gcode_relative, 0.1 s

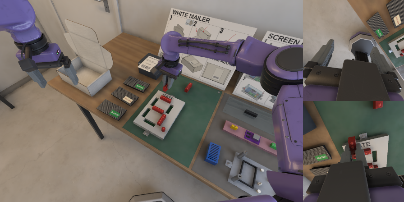R 602 -144 897, 1 0 -100, -68 -73 0, 15. L 515 254 1048, 0 0 -100, 0 -100 0, 94. Base. Camera 125 -9 1395, 61 -8 -79, -12 -99 0

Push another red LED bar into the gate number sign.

T1 G91 G1 X-10.5 Y13.4 Z-0.9 A0.0 B0.1 C0.8 S0.0
